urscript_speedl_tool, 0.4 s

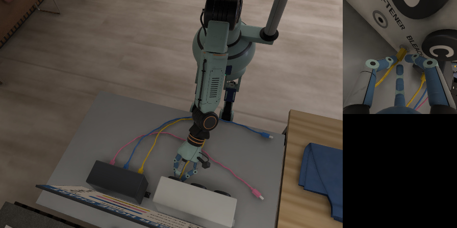R -34 952 297, -39 69 -61, -91 -39 15, 19, tips 0 -16 147, 19 11 146, -13 7 147. Base. Camera 1864, -6 85 52, 100 7 0

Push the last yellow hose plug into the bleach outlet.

speedl(in_tool([-0.004, -0.002, 0.001, 0.10, 0.20, -0.12]), a=5)
rq_move(222)
set_thumb([0.000, 0.003, -0.003])
set_index([0.000, 0.000, 0.000])
set_middle([0.000, 0.000, 0.000])
set_base([0.000, 0.000, 0.000])
